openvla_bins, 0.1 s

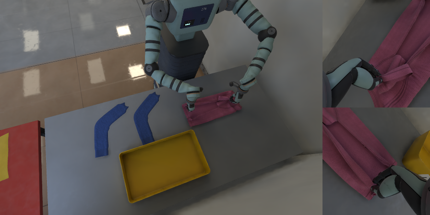R 188 -15 1051, -19 -10 98, 26 96 14, 0, tips 12 38 102, 19 46 105, 4 46 104. L 499 -63 1064, -11 -3 99, -14 -99 -4, 0, tips 14 -38 102, 18 -49 105, 4 -44 104. Base. Camera 998, 4 -39 -92

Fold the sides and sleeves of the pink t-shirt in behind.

129 131 128 125 129 128 0 128 128 128 128 128 128 128 128 128 129 132 129 126 129 128 0 128 128 128 128 128 128 128 128 128 128 128 128
